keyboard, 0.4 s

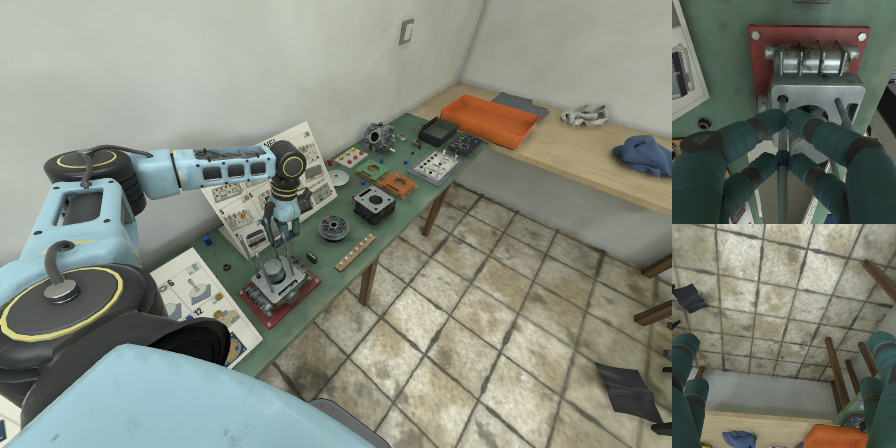R 481 326 57, 17 94 29, -85 0 52, 112, tips 19 -66 131, 19 66 131, -19 66 131, -19 -66 131. L -149 522 407, -20 96 -22, 73 -1 -68, 0, tips 19 7 130, 19 -6 130, -19 -12 131, -19 11 131. Base. Head 31 49. Camera 1463, 0 75 66, 100 0 0

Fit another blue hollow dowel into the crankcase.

L> a1 f51
